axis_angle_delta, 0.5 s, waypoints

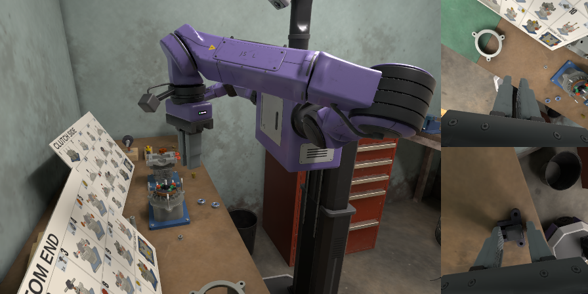R 388 -714 22, 0 0 -100, -99 14 0, 39. L 420 330 317, 0 0 -100, 48 -88 0, 13. Base. Camera 451 849 534, -16 -93 -34, -98 18 -1

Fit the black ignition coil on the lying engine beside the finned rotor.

right position: 0.0 0.0 0.6; gripper: 0.0
left position: 0.0 0.0 0.0
base: 0.0 0.0 0.0
